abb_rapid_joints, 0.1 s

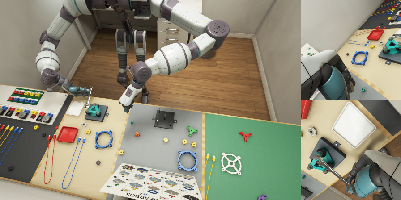R joints 39 51 -28 112 96 -77 116, 544 -133 102, -13 99 -9, -2 -9 -100, 0, tips 22 48 153, 30 68 154, 6 65 154. L joints 98 64 -86 121 59 -54 37, 653 206 172, 0 0 -100, -89 47 0, 0, tips 30 -54 100, 26 -60 154, 8 -54 93. Torso joints 486. Base. Camera 1069 439 984, -51 -13 -85, -18 98 -4
T_ROB_R: MoveAbsJ [38.8,51.2,-28.3,112.3,96.5,-76.6,116.1], vmax, fine, tool0;
T_ROB_R: g_MoveTo 0.0;
T_ROB_R: Set_thumb [21.8,47.5,153.4];
T_ROB_R: Set_index [30.2,67.8,154.4];
T_ROB_R: Set_middle [5.9,65.2,153.9];
T_ROB_L: MoveAbsJ [97.6,64.2,-85.6,121.0,59.0,-54.5,36.6], vmax, fine, tool0;
T_ROB_L: g_MoveTo 0.0;
T_ROB_L: Set_thumb [29.7,-54.3,99.9];
T_ROB_L: Set_index [25.8,-59.7,153.6];
T_ROB_L: Set_middle [8.3,-54.4,93.1];
Set_torso [485.8];
Set_base [0.0,0.0,0.0];

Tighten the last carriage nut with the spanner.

T_ROB_R: MoveAbsJ [39.8,51.5,-28.3,112.8,97.7,-78.4,115.6], vmax, fine, tool0;
T_ROB_R: Set_thumb [24.3,63.6,148.2];
T_ROB_R: Set_index [29.2,55.8,149.4];
T_ROB_R: Set_middle [6.3,60.1,151.4];
T_ROB_L: MoveAbsJ [97.6,64.2,-85.7,120.8,59.1,-54.4,36.5], vmax, fine, tool0;
T_ROB_L: Set_thumb [30.1,-55.1,99.6];
T_ROB_L: Set_index [25.8,-59.5,153.9];
T_ROB_L: Set_middle [8.2,-54.5,93.1];
Set_base [-0.1,0.0,0.0];
